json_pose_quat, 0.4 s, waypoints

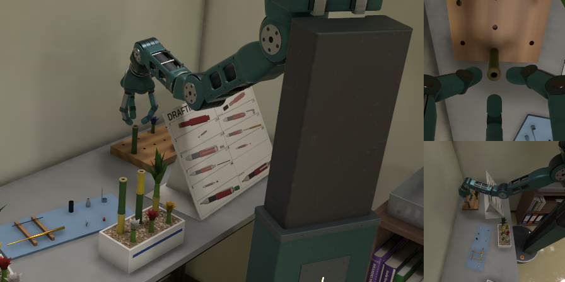R 667 113 142, 0 0 -100, -100 2 0, 32, tips 0 -25 153, 21 12 153, -21 12 153. Base. Camera -1099 755 988, 80 -41 -43, -41 -91 10
{"arm": {"position": [0.667, 0.113, 0.142], "rotation": [0.001, -0.701, 0.713, -0.002], "gripper": 0.032, "thumb": [0.000, -0.025, 0.153], "index": [0.021, 0.012, 0.153], "middle": [-0.021, 0.012, 0.153]}, "base": [0.000, 0.000, 0.000]}

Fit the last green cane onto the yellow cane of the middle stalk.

{"arm": {"position": [0.667, 0.113, 0.097], "gripper": 0.025, "thumb": [0.000, -0.021, 0.152], "index": [0.018, 0.011, 0.152], "middle": [-0.018, 0.010, 0.152]}}
